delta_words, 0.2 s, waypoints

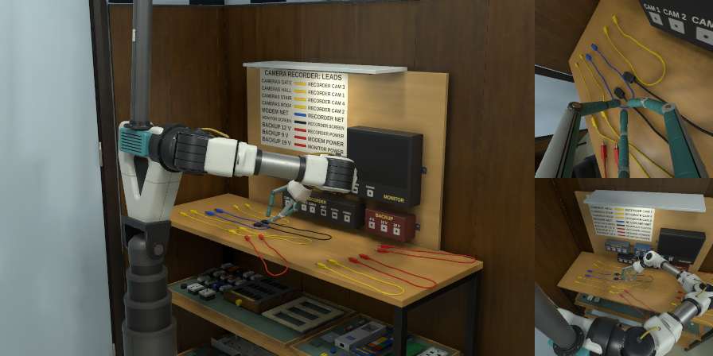R 7 674 2281, -59 71 40, 59 71 -39, 14, tips 0 -13 199, 12 7 199, -12 7 199. Base. Camera 717, 0 23 97, 100 1 0

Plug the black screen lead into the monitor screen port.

R left 32 down 34 away 24 cw 3 open 1t500500500i500500501m500500501 B500501500
